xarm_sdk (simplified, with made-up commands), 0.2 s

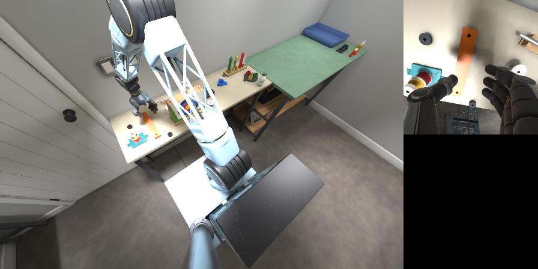R 702 122 126, 0 -3 -100, 18 -98 3, 56, tips 0 -41 176, 30 39 178, 0 39 178, -30 39 178. Base. Camera -6 165 864, 40 -29 -87, -59 -81 0
arm.set_servo_cartesian([702.3, 121.9, 126.4, 178.5, 0.3, 10.6])
arm.set_gripper_position(314)
arm.move_thumb(0.0, -41.1, 175.9)
arm.move_index(30.3, 39.3, 178.3)
arm.move_middle(0.0, 38.5, 178.0)
arm.move_ring(-30.3, 39.0, 177.7)
base.move(0.0, 0.0, 0.0)

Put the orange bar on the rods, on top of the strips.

arm.set_servo_cartesian([709.9, 143.2, 88.9, 178.3, -0.2, 2.0])
arm.set_gripper_position(318)
arm.move_thumb(0.0, -41.5, 176.0)
arm.move_index(30.3, 39.1, 177.6)
arm.move_middle(0.0, 38.8, 178.0)
arm.move_ring(-30.3, 39.4, 177.8)
base.move(0.1, 0.0, 0.0)
